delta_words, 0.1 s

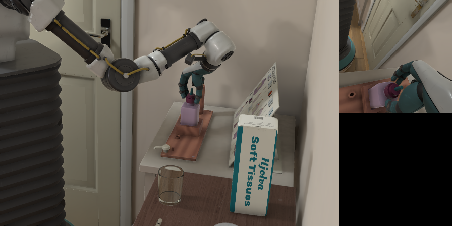R 98 693 1692, -1 100 0, -58 0 81, 42, tips 15 18 124, 24 75 125, 6 76 126, -10 40 66, -22 39 59. Base. Camera 823, 2 41 91, 100 -4 0

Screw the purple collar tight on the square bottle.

R right 0 tipaway 0 close 2t500503500i500498500m500497500r500500499l500500500 B500500500
